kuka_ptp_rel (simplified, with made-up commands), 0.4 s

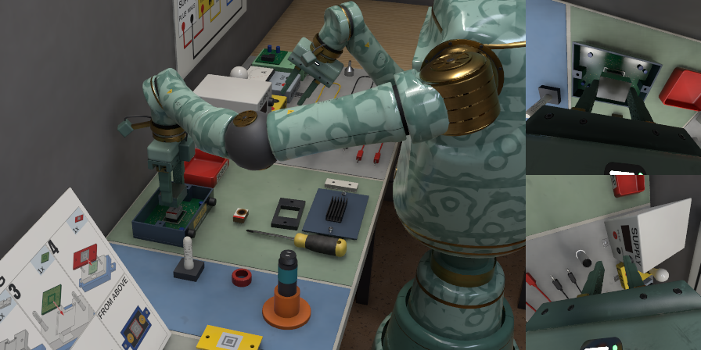R joints 13 15 -7 138 132 147 48, 416 -244 144, 50 0 -87, 87 -2 50, 35. L joints 76 14 -79 60 103 -103 76, 573 104 76, 0 0 -100, -1 -100 0, 50. Torso joints 359. Base. Camera 55 1294 900, 23 -82 -52, -96 -27 1

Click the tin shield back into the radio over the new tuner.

L: PTP_REL {A1 -2.12, A2 -0.49, A3 -0.20, A4 -1.54, A5 -2.66, A6 2.82, A7 -2.05}
L: GRIP(40.2)
